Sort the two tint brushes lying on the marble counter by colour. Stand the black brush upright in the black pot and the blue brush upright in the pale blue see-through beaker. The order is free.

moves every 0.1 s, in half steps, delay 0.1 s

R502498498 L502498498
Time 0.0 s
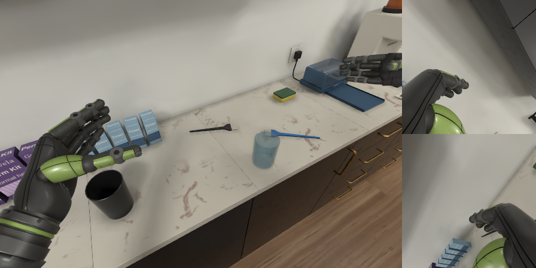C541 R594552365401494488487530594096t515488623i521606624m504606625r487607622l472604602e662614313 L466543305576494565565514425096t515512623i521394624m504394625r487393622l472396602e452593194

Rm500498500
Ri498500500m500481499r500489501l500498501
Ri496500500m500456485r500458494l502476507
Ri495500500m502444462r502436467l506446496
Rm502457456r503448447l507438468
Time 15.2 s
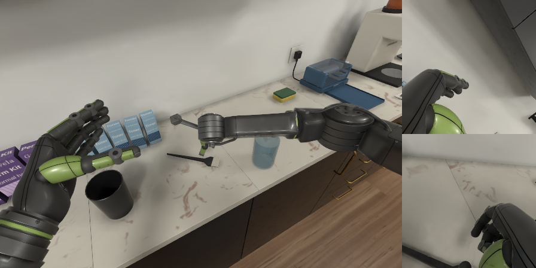C541 R496621373480598508528498596022t517521606i517573607m506543574r490540566l479539560e575574334 L465543305576494564565514425096t515512623i521394624m504394625r487393622l472396602e452593193

R581420525495498485500
R590430528495498483500
R594440531495498483500e559470525
R597448533497498482500e564476522
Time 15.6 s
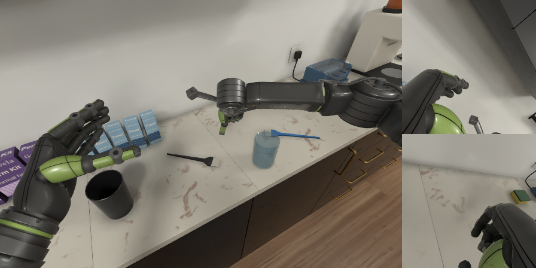C541 R515605379493600504526498596022t517521606i517573607m506543574r490540566l479539560e587563341 L465543305576494565565514425096t515512623i521394624m504394625r487393622l472396602e452593193

R600456532497498484500e564478520
R603466534495500485500
R607480535495500483500
R607488535497498482500
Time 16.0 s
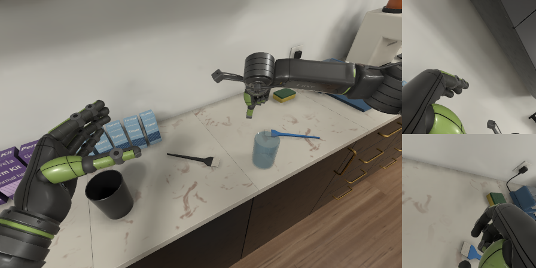C541 R537596387505600502525497597022t517521606i517573607m506543574r490540566l479539560e602558346 L465543305576494564565514425096t515512623i521394624m504394625r487393622l472396602e452593193

R607510535495498485500
R603528534495498485500
R594550531497498482500
R581568527497500482500
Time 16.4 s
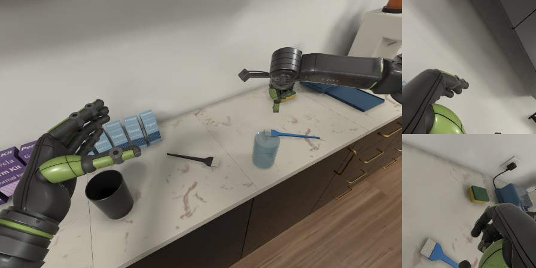C541 R560600394517598499523497597022t517521606i517573607m506543574r490540566l479539560e619558348 L466543305576494565565514425096t515512623i521394624m504394625r487393622l472396602e452593193

R564586522497500484500
R547598517497498484500
R532596509496498487500
R517584503496500488500
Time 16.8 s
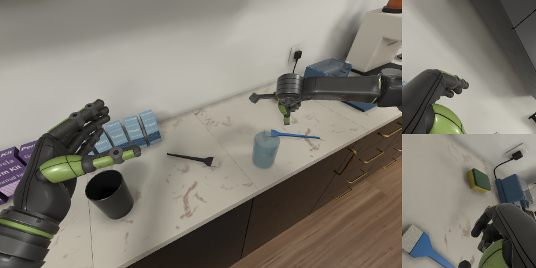C541 R574620399530595497522497598022t517521606i517573607m506543574r490540566l479539560e626565348 L466543305576494565565514425096t515512623i521394624m504394625r487393622l472396602e452593193

R508564501499500492500
R504544499
R502524500
hold
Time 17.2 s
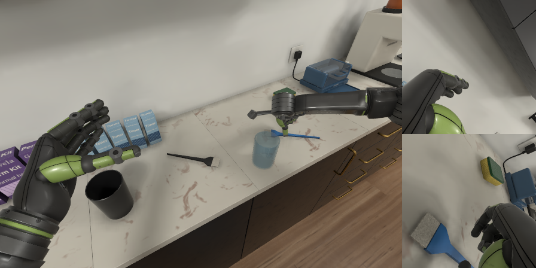C541 R575633399534594495522497598022t517521606i517573607m506543574r490540566l479539560e624571348 L465543305576494565565514425096t515512623i521394624m504394625r487393622l472396602e452593193

R502500500
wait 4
R504496497
hold
R504496497
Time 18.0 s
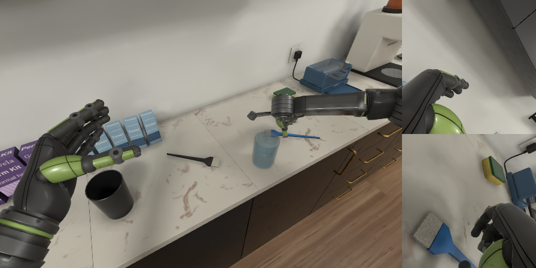C541 R575633399534594496521497598022t517521606i517573607m506543574r490540566l479539560e623572348 L465543305576494565565514425096t515512623i521394624m504394625r487393622l472396602e452593193

hold
hold
R502500500t500503500i501495500
R502504500
R502508500
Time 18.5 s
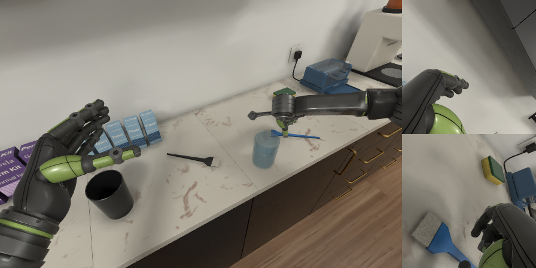C541 R575633399534594496522497598021t517521607i517572607m506543574r490540566l479539560e624572348 L465543305576494565565514425096t515512623i521394624m504394625r487393622l472396602e452593193

R502510500t500500499i500499500
R502510498t500502499i500498499m500500499r500500499l500500499
R502510498t500499500i500499500m500501500r500501500l500501500
R502508500t500502499i500496499m500500499r500500499l500501499
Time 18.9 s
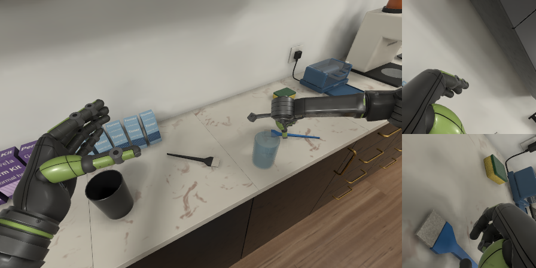C541 R575636399534594495522497598016t517524606i517568607m506543574r490540566l479539559e623573348 L465543305576494565565514425096t515512623i521394624m504394625r487393622l472396602e452593193

R502508500500502500500t500501500i500499500m500500501r500500501l500500501
R502510500t500504499i500497499m500500499r500500499l500500499
R504510499t500501501i499503501m500500501r500500501l500500501
R504508499
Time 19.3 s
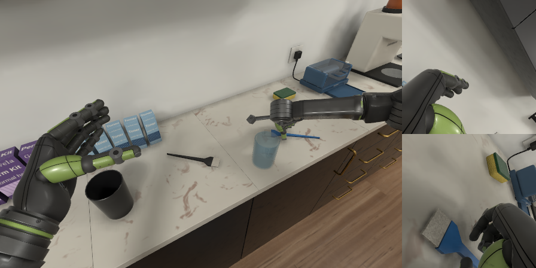C541 R575638399534594495522497597013t517526605i518565607m507543574r490540566l478539559e622574347 L465543305576494565565514425096t515512623i521394624m504394625r487393622l472396602e452593193

R504508499
R502510498i500501500
R502498498t501499501
Ri500500501
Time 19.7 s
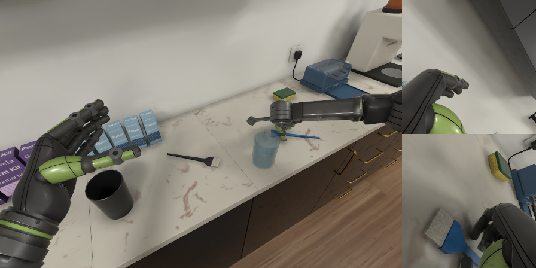C541 R575639399534594496523496597014t516527606i517568607m507543574r490540566l478539560e622575347 L466542305576494565565514425096t515512623i521394624m504394625r487393622l472396602e452593193

hold
hold
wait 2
Rt501505500i501495500
hold
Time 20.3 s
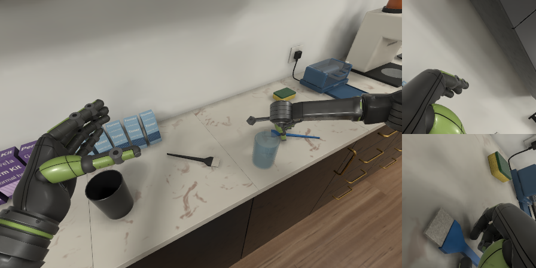C541 R575639399534594495522497597014t517526606i517568608m507543574r490540567l478539560e622575347 L465543305576494565565514425096t515512623i521394624m504394625r487393622l472396602e452593193

R504502499i501495500
Ri500495500
Ri500495500
Rt500497500i500495500
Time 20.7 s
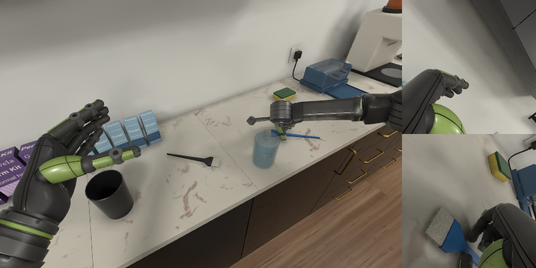C541 R575639399534594495522497597007t517530606i518562608m507543574r490540567l478539560e622575347 L465543305576494565565514425096t515512623i521394624m504394625r487393622l472396602e452593193

Ri501495500
Ri501495500
R502500498
Ri500496501
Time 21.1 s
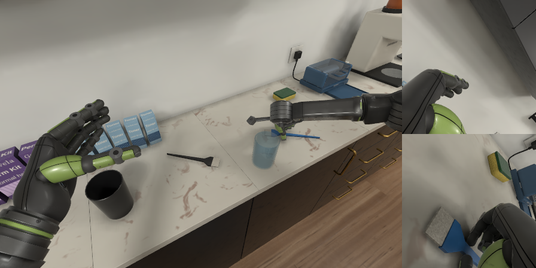C541 R575639400534594495523497597006t517528606i519556607m507543574r490540567l478539560e622575347 L465543305576494565565514425096t515512623i521394624m504394625r487393622l472396602e452593193

Ri500496501
Rt500502500i500499500r500500499
Rt500505499i500497498m500500498r500500498l501500498
Rt501508498i501495497m500500497r500500497
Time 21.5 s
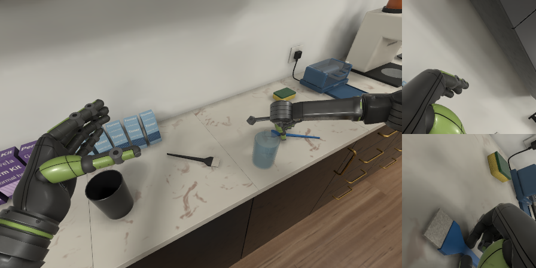C541 R575639399534594495523497597004t517529606i519553607m507543574r490540566l478539560e622575347 L465543305576494565565514425096t515512623i521394624m504394625r487393622l472396602e452593193

Rt501507497m500500497r500500497l501500497
R502498500i501493497m500500497r500500497
R504492499m500500497r500500497l501500497
R504486499t500504497m500500497r500500497
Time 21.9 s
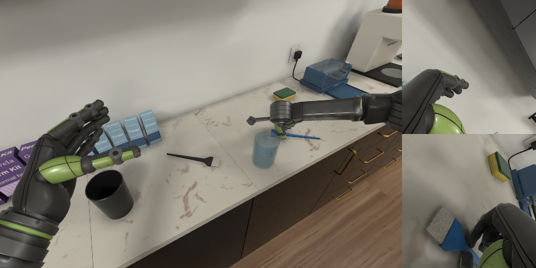C541 R575639399534594495522497597001t518533607i519554608m507543571r490540563l479540557e622575347 L465543305576494565565514425096t515512623i521394624m504394625r487393622l472396602e452593193

R502472500501498504500t499502498i501494496m500500497r500500497l500500498
R500456498502496514500t499500499i501496498m500500497r500500497l500500498
R499436492503494528500i501495497m500500497r500501498
R496416487502492540500m500501498l500501499
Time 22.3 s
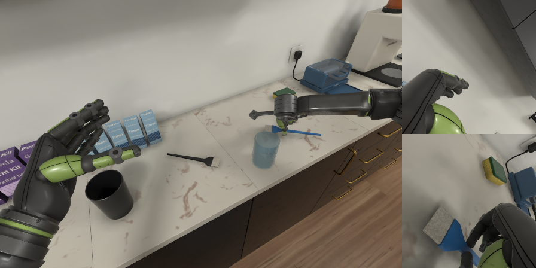C541 R575632399527596497520498598001t518533607i519554608m507544567r490540559l479540554e626572348 L465543305576494565565514425096t515512623i521394624m504394625r487393622l472396602e452593193

R491406481502490548500r500502499
R484404478502490552500
R479406473502490552500t500502498
R474408468502490552500i501495497m500500499l500501499
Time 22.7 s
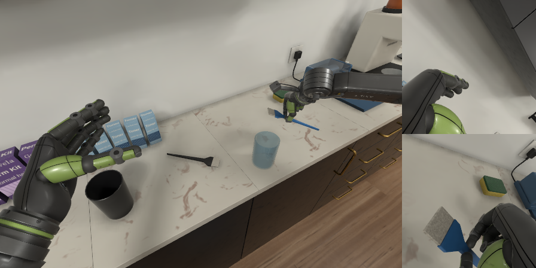C541 R570612395491600499514502599002t518532607i519553608m507544565r490542558l479541553e642566345 L466543305576494564565514425096t515512623i521394624m504394625r487393622l472396602e452593193

R472414462502490552500t499503498i501494496r499501499
R467418457502490552500t499504498m500500498r499501498l500501498
R464422453500490553500t500505497i502493495
R459426450500488553500t500504497
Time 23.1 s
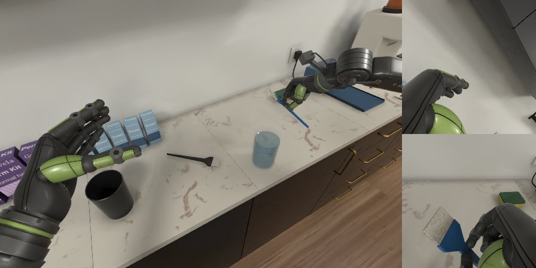C541 R561593387453588499505503600001t518533607i519553608m507544564r490543557l478542552e654565340 L466543305576494565565514425096t515512623i521394624m504394625r487393622l472396602e452593193

R455432445502488552500
R452438441502490552500i500492495m500501499
R452450441502490548500
R457466448502492540500i499493496
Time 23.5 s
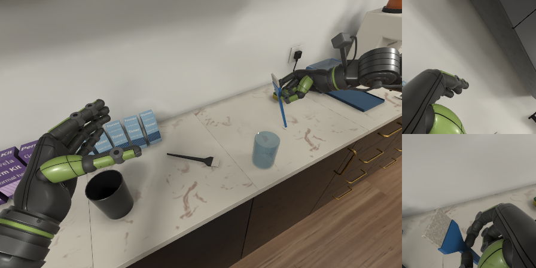C541 R550578374423564495495502600001t518534607i521554608m507545563r490543556l478542551e660567337 L466543305576494565565514425096t515512623i521394624m504394625r487393622l472396602e452593193

R465480459501494530500t499502498
R474488468502494522500t499501498i500494496
R485494480502496514500t499499499i501495497m500499501
Rm500499502r500500501l501499501
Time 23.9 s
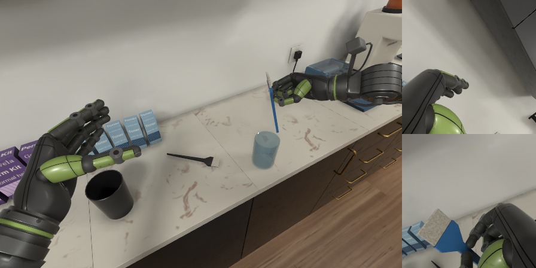C541 R542573366412547492491499600001t518533607i519553608m507545562r490543556l478542551e660571336 L465543305576494565565514425096t515512623i521394624m504394625r487393622l472396602e452593194

R502498498498500502500r500500502
Rt500502498m500500502l501499502
hold
R502498500500500502500
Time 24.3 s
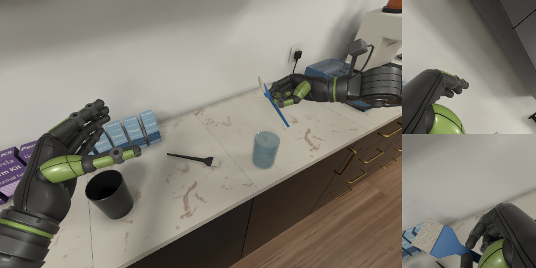C541 R542573365411545492490500600002t517531607i519552607m507544565r490542558l479541553e660572336 L466543305576494565565514425096t515512623i521394624m504394625r487393622l472396602e452593193

R500498502497502509500
R497498505492502515500
R495498507489504522500e500512498
R493504509488504526500
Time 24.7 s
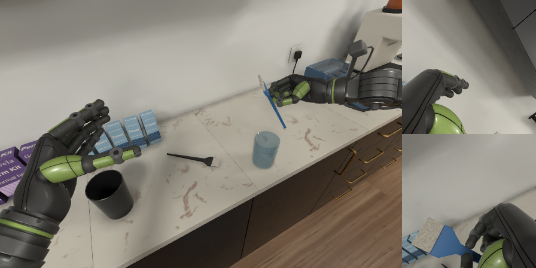C541 R541573366408537491491503600002t517531607i519552607m507545565r490543558l479541553e660573336 L466543305576494565565514425096t515512623i521394624m504394625r487393622l472396602e452593193

R493512509488504528500
R500524510489504530500
R512538510488504528500
R524552510488502526500e519566467
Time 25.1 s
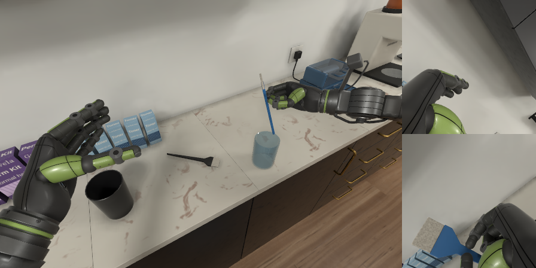C541 R539577369402516492493510599002t517531607i519552607m507545565r490543558l479541553e661580335 L465543305576494565565514425096t515512623i521394624m504394625r487393622l472396602e452593193

R534556513491502522500e519574456
R534560513494502515500e517570455
R528564510495502509500e511564458
R519562507e502556465
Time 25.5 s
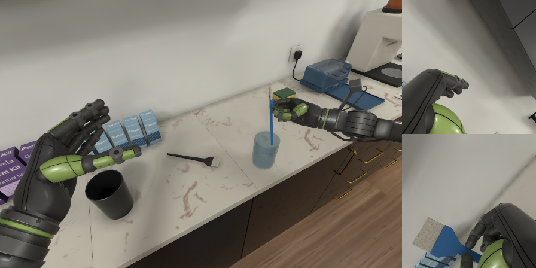C541 R546589372400502492493516599002t517531607i519552607m507545565r490543558l479541553e665595326 L466543305576494565565514425096t515512623i521394624m504394625r487393622l472396602e452593193

R509550503e497546472
R502538500
R500528498
R502520498
